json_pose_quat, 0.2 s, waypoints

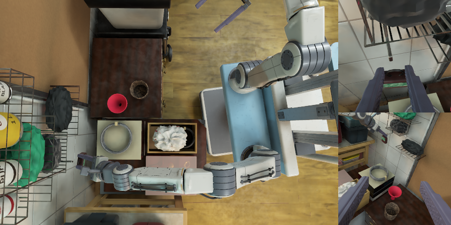R 483 -331 678, 80 45 -38, 53 -84 12, 80. L 1001 70 478, 79 -21 -58, -26 -97 0, 31. Camera 650 -22 1291, -1 -6 -100, -99 13 1
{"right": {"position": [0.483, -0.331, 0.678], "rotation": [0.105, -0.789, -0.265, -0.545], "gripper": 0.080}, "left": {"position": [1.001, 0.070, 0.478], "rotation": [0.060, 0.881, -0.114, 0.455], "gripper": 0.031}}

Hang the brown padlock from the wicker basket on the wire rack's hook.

{"left": {"position": [1.004, 0.071, 0.479], "rotation": [0.060, 0.881, -0.114, 0.456], "gripper": 0.000}}
